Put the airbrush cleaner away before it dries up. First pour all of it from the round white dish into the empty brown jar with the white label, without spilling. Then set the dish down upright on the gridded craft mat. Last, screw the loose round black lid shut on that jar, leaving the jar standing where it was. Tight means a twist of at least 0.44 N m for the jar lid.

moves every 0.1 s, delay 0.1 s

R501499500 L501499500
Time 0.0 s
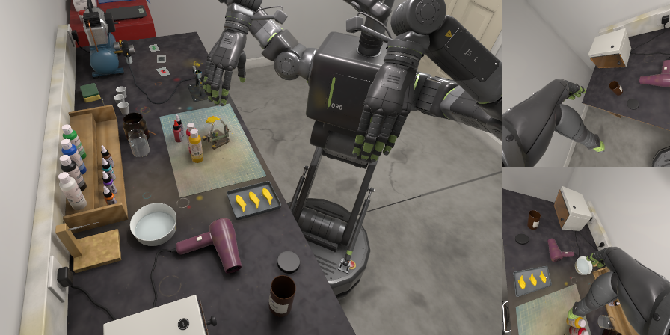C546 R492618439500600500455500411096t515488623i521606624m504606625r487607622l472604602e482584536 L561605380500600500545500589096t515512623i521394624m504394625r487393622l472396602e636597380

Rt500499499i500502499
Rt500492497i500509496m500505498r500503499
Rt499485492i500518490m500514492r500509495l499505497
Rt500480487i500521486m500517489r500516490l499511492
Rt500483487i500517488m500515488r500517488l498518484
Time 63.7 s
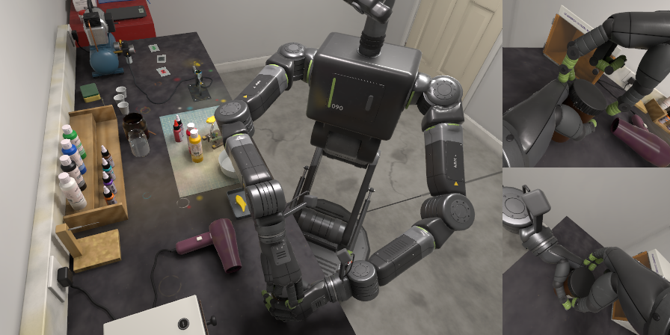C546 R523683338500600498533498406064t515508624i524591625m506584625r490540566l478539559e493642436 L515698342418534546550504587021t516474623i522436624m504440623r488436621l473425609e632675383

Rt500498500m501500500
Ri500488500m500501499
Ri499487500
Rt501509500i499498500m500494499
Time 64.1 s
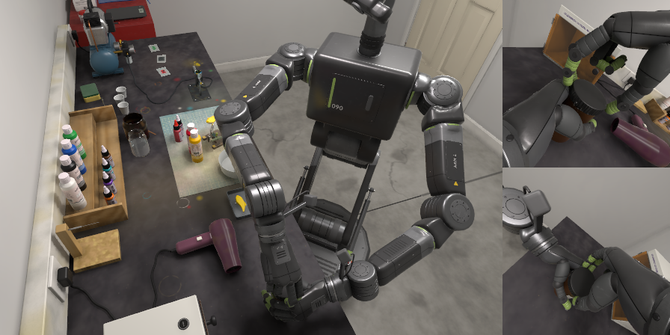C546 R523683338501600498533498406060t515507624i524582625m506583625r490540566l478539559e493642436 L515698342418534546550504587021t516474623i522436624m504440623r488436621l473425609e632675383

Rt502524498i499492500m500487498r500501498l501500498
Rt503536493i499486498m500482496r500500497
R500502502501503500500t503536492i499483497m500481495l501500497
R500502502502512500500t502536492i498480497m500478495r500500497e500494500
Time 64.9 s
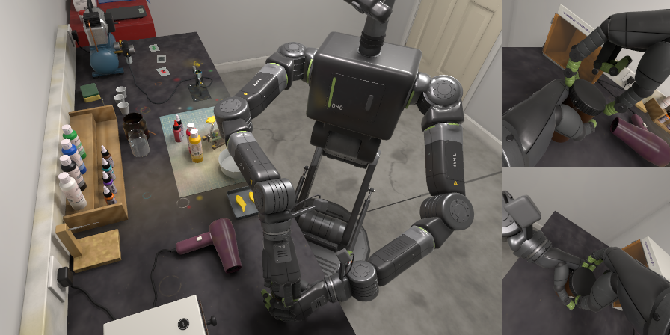C546 R524683338500600499507499400055t509511624i525580625m507582625r490540561l479540555e493639436 L515698342418534547551504586021t515474623i522436624m504440623r488436621l473425609e632675383

R498502501501523500500t512536492r500501497l500501498
R498502502501518501500 Lt503474493i498508499r500504498
R500499501500495500500t515536491r500501498l500501498 L500499501500500500500
hold
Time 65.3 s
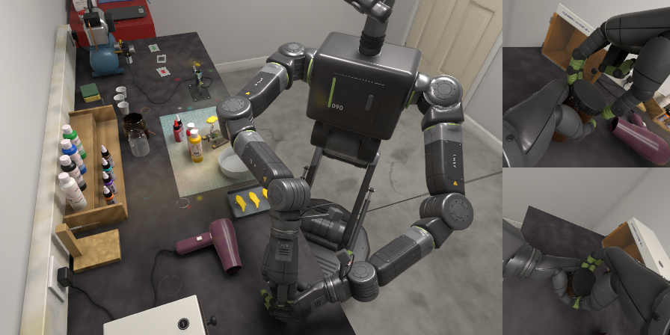C546 R524683338500600499485499401055t508511624i525580625m507582625r490541558l479541553e494639436 L515698342419534548552504586021t515474623i521435624m504440623r488436620l473425609e631675383

Rt514537491i497483497r499501499l500501498 Lt504474493i500510498r501503499l500505500
hold
hold
Rt508525497i498488499m499486497
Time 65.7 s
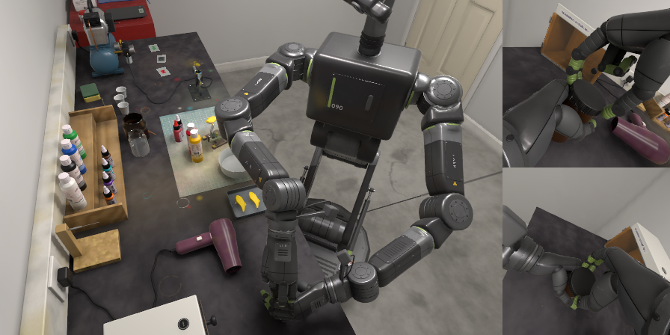C546 R523683338500600499494499400055t513511624i525580625m507581625r490542557l478542551e493639436 L515698342419534548552504585021t515474623i521435625m504440623r488436620l473425609e631675383

Rt502506500i499497500m500497500
Rt500499500i500501500m500501500l500500501
Rt500499500i500501500m500501500
Rt502499500i500502500m500501500
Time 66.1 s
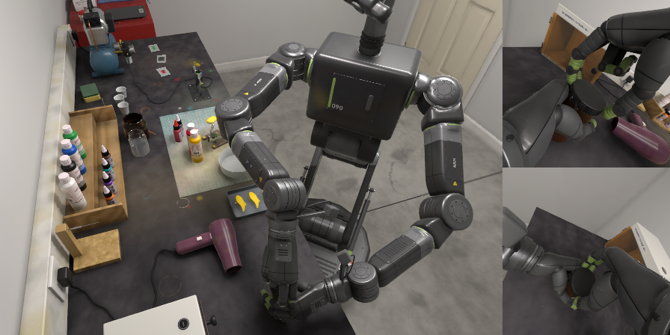C546 R523683338501600499494499400059t511509624i525582625m507583626r490542557l478542551e493639436 L515698342419534548552504586021t516474623i521435625m504440623r488436620l473425609e632675383

Rt502498500i500502500m500502500
Rt502493500i500507500m500506500r500500502l501499502
Rt502493500i500511500m500509500r501499504l501498503
Rt502496500i499511500m500506500l501497504
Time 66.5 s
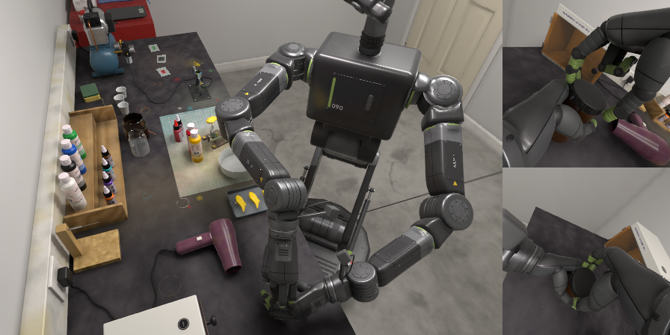C546 R524683338501600499493499400064t513506624i525584625m507586626r490542557l478541552e493639436 L515698342419534547551503586021t517474623i521435625m504440623r488436620l472426609e632675383

Rt502500500i499508499m500501500r501497504l501498503
Rt501502500i499499500m500498500r500498503l501499503 Lt501483496i500507499r500502499l501503500
Ri500496500r500500502 Lt500496499i500502500r500501500l500501500
Ri500495500r500500502l500500502 Lt500501500i500499500m500499500r500499500l500499500
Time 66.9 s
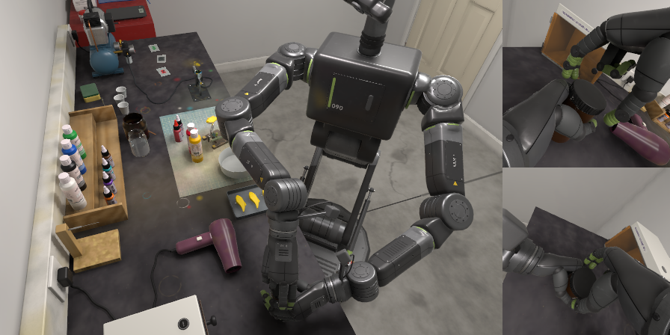C546 R524683338501600499493499400075t515503624i524594625m507591626r491539562l479538556e493639436 L515698342419534547551503586022t517474623i521435625m504440623r488436620l473426609e632675383

Ri500497500 Lt500501500i500499500m500498500r500498500l500498500
Rr500500502l500500501 Lt501500500i500498500m500497500r500497500l500497500
Rl500500501 Lt501500500i500498500m500497500r500497500l500497500
Lt500505500i500492500m500489501r500490500l500494500
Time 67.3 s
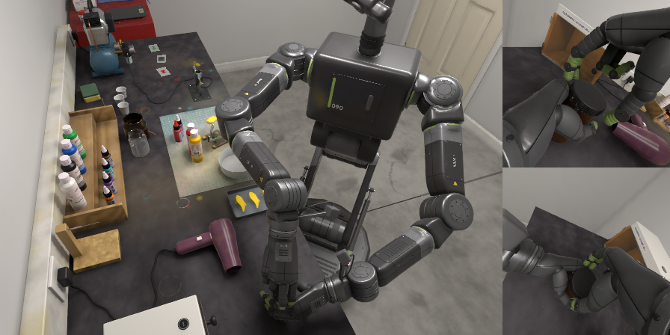C546 R524683338501600499493499400071t515504624i524589625m507590626r491539565l479538558e493639436 L515698342419534547551503586029t516478623i521432625m504437623r488434621l473423609e632675383

Rr499501501l500501501 Lt499514501i500484500m500484502r500484501l500492500
Lt499522500i499477499m500482502r500484501l500487500
Lt499521500i500479500m500480502r500483501l500486498
Lt499511500i500489500m500484501r499486500l500491498
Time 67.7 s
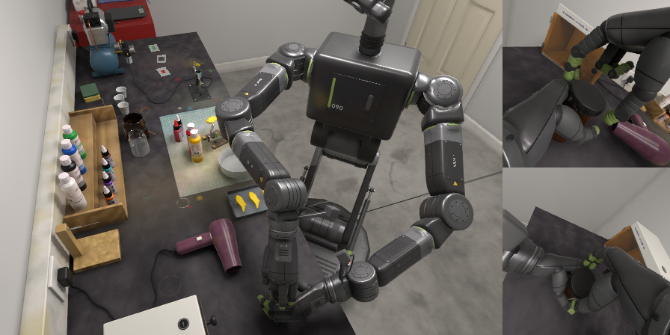C546 R524683338501600499493499400071t515504624i524589625m507590626r490540566l479539559e493639436 L515698342419534547551503586063t516495624i521412625m504420625r488418622l473411609e632675383

Lt500503500m500489500l500497499
Ll500499500
Lt500499500
R500497502 L502498500m500499500r500499500l500499500
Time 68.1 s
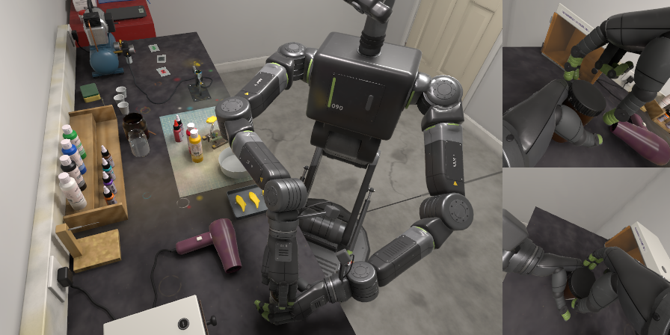C546 R523683338501600499493499400071t515504624i524589625m507590626r490540566l479539560e493639436 L515698342419534547551503586080t515501624i521405625m504406625r487406622l473405607e632675383

R500492502 L506498498m500499500r500499500
R499483502500501500500 L512497495t500502500i500498500m500498500r500497500l499497499
R497472504 L519497491m500498500
R491464509 L525496488t500502500i500498500m500497500
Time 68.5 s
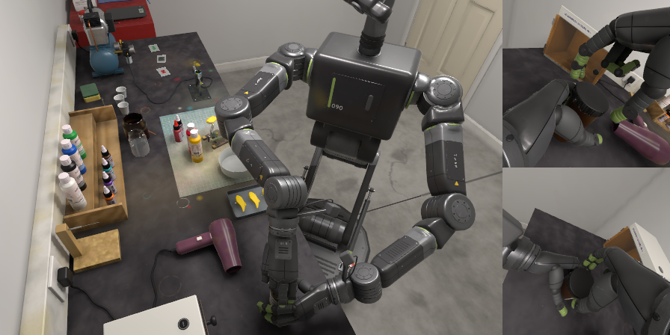C546 R523679339501600499492499400071t515504624i524589625m507590626r490540566l479539560e493636436 L518697340419534547551503586082t515502624i521404625m504405625r487404622l472403606e635675383

R480463520e479482515 L527496486t500502500i500498500r500498500l500499499
R471467528500501500500e471484522 L528495485t500502500i500498500m500497500r500498500l500498499
R468473530e472489523 L530493484t500502500i500498500r500498500
R473479526e478493520 L533491483
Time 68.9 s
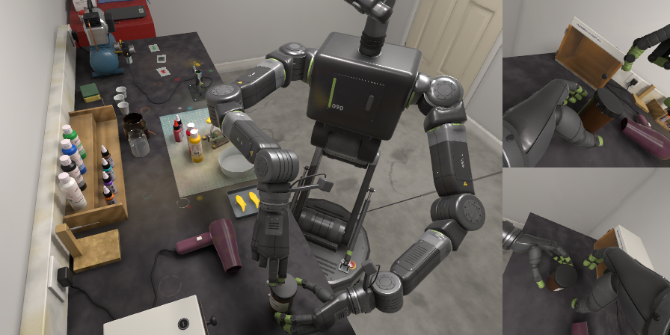C546 R514665347500600499491499400071t515504624i524589625m507590626r490540566l479539560e482630445 L530696333419534547551503586088t515505624i521402625m504402625r487401622l473403606e641674383

R482485518e485495515 L534489482r500499500
R490491510 L531488483
R496496504 L522490488
R498498502 L512493494
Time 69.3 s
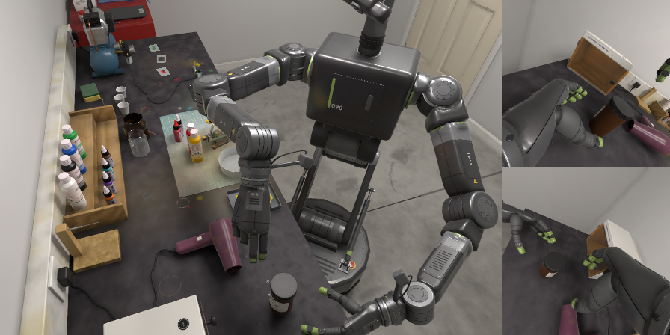C546 R508659353500600499491499400071t515504624i524589625m507590626r490540566l479539560e478628449 L543692326419534547551503586089t515506624i521401625m504401625r487400622l472401605e647672382

L505497499
L501498501
hold
hold
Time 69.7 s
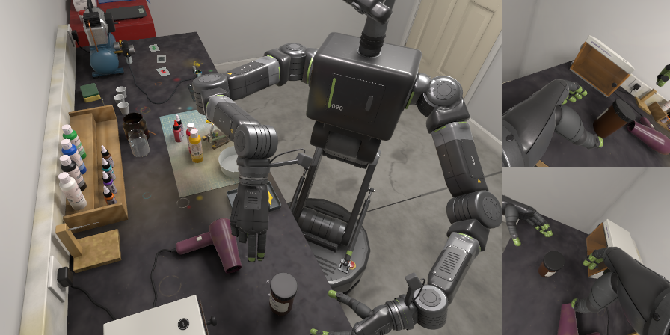C546 R507659354500600499491499400071t515504624i524589625m507590626r490540566l479539560e478628449 L545691324419534547551503586089t515506624i521401625m504401625r487400622l472401605e648671382

hold
hold
R501499500 L500499501
hold
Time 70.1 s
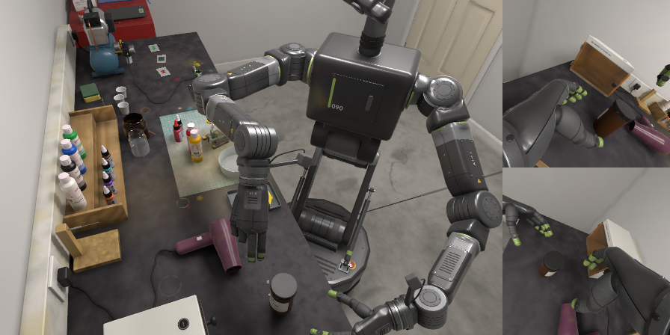C546 R507659353500600499491499400071t515504624i524589625m507590626r490540566l479539560e478628449 L545691324419534547551503586089t515506624i521401625m504401625r487400622l472401605e648671382

L500499501
hold
hold
hold
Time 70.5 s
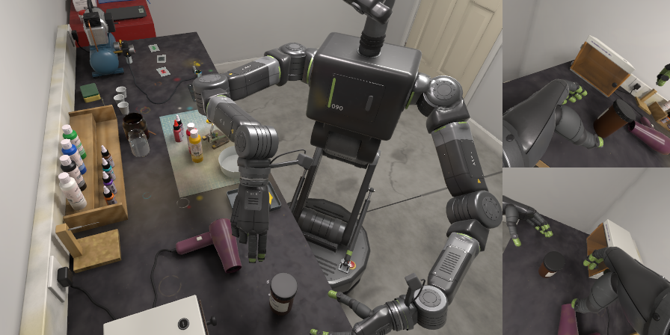C546 R508659353500600499491499400071t515504624i524589625m507590626r490540566l479539560e478628449 L545691324419534547551503586089t515506624i521401625m504401625r487400622l472401605e648671382

hold
hold
hold
hold
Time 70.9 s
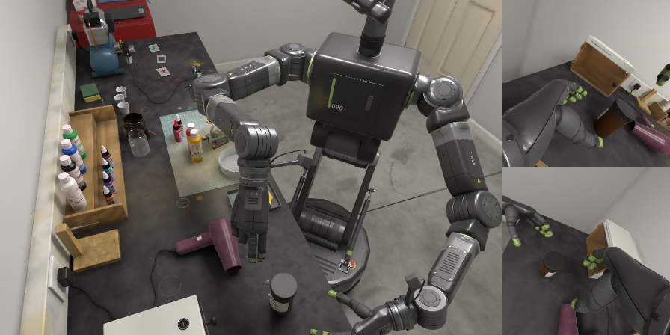C546 R508659353500600499491499400071t515504624i524589625m507590626r490540566l479539560e478628449 L545691324419534547551503586089t515506624i521401625m504401625r487400622l472401605e648671382

hold
hold
hold
hold
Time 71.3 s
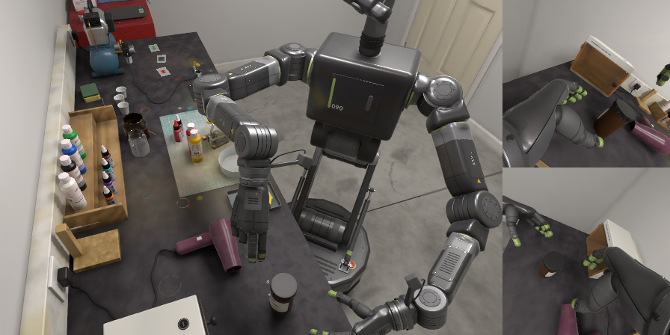C546 R508659353500600499491499400071t515504624i524589625m507590626r490540566l479539560e478628449 L545691324419534547551503586089t515506624i521401625m504401625r487400622l472401605e648671382

hold
hold
hold
hold
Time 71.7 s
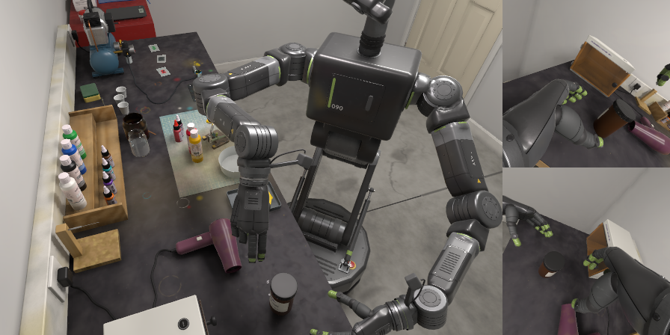C546 R508659353500600499491499400071t515504624i524589625m507590626r490540566l479539560e478628449 L545691324419534547551503586089t515506624i521401625m504401625r487400622l472401605e648671382

done
